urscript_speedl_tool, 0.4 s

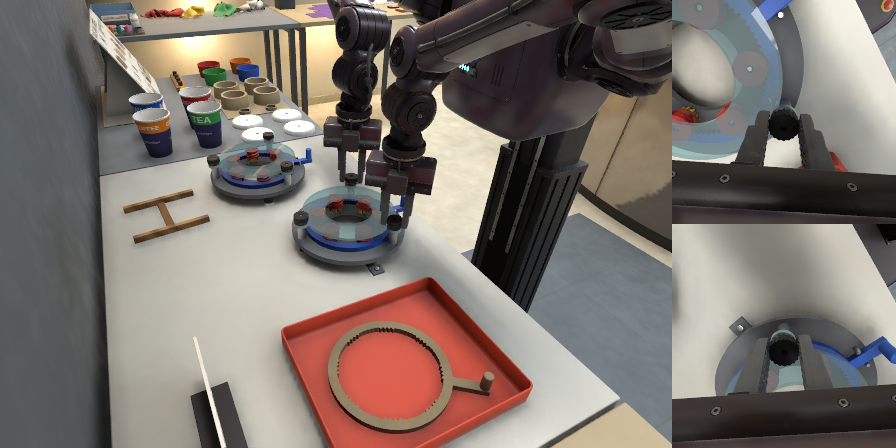R 37 435 769, 0 100 0, 99 0 -15, 26. L 111 435 614, 0 100 0, 96 0 -28, 27. Base. Camera 519, 1 59 81, 100 -1 0

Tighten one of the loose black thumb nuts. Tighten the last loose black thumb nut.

speedl(in_tool([0.001, 0.000, 0.000, 0.00, 0.00, 2.11]), a=5) # right
rq_move(235) # right
speedl(in_tool([0.000, 0.000, 0.000, -0.02, -0.01, 2.09]), a=5) # left
rq_move(235) # left
set_base([0.000, 0.000, 0.000])
